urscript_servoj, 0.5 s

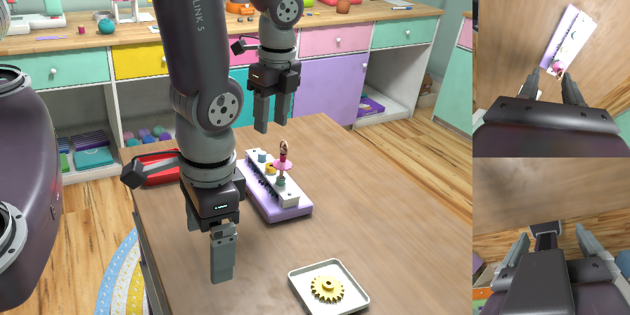R joints -11 17 29 124 -1 10 12, 320 -141 182, 0 0 -100, 0 -100 0, 94. L joints -9 46 12 76 0 47 -64, 537 112 211, -1 0 -100, 95 30 -1, 44. Torso joints 786. Base. Camera 191 -531 594, 33 77 -54, 93 -38 3
servoj([-0.1994, 0.3018, 0.5046, 2.1604, -0.0156, 0.1764, 0.2149]) # right
rq_move(0) # right
servoj([-0.1487, 0.8007, 0.2063, 1.3296, 0.0086, 0.8119, -1.1184]) # left
rq_move(135) # left
set_torso([0.786])
set_base([0.000, 0.000, 0.0000])

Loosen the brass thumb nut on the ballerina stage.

servoj([-0.1998, 0.3014, 0.5046, 2.1611, -0.0133, 0.1768, 0.2130]) # right
servoj([-0.1592, 0.9245, 0.1544, 1.1739, 0.0123, 0.8886, -1.4303]) # left
set_base([0.000, 0.000, -0.0006])
